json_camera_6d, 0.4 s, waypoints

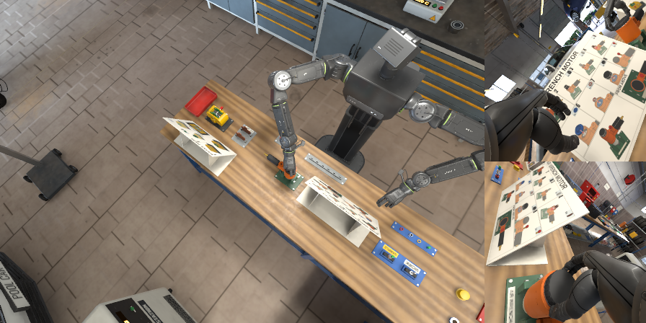R 275 39 1432, 12 34 93, 5 93 -35, 52, tips 9 6 104, 20 70 105, 5 71 105, -8 34 48, -18 34 43. L 697 203 1270, -11 58 81, 88 -31 35, 34, tips 12 -16 104, 20 -62 106, 6 -62 105, -9 -34 55, -18 -33 50. Base. Camera 1548, -12 -35 -93
{"right": {"position": [0.275, 0.039, 1.432], "rotation": [0.991, -0.092, -0.095, 0.053, 0.935, -0.351], "gripper": 0.052, "thumb": [0.009, 0.006, 0.104], "index": [0.020, 0.070, 0.105], "middle": [0.005, 0.071, 0.105], "ring": [-0.008, 0.034, 0.048], "little": [-0.018, 0.034, 0.043]}, "left": {"position": [0.697, 0.203, 1.270], "rotation": [-0.455, -0.750, 0.479, 0.884, -0.315, 0.346], "gripper": 0.034, "thumb": [0.012, -0.016, 0.104], "index": [0.020, -0.062, 0.106], "middle": [0.006, -0.062, 0.105], "ring": [-0.009, -0.034, 0.055], "little": [-0.018, -0.033, 0.050]}, "base": [0.000, 0.000, 0.000]}

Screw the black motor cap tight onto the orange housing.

{"right": {"position": [0.272, 0.037, 1.432], "rotation": [0.614, 0.711, -0.343, -0.780, 0.612, -0.130], "gripper": 0.038, "thumb": [0.016, 0.028, 0.102], "index": [0.019, 0.060, 0.104], "middle": [0.005, 0.060, 0.103], "ring": [-0.008, 0.036, 0.047], "little": [-0.018, 0.035, 0.043]}, "left": {"position": [0.696, 0.202, 1.270], "rotation": [-0.455, -0.750, 0.480, 0.884, -0.315, 0.346], "gripper": 0.034, "thumb": [0.012, -0.016, 0.104], "index": [0.020, -0.062, 0.106], "middle": [0.006, -0.062, 0.105], "ring": [-0.009, -0.034, 0.055], "little": [-0.017, -0.033, 0.050]}, "base": [0.000, 0.000, 0.000]}
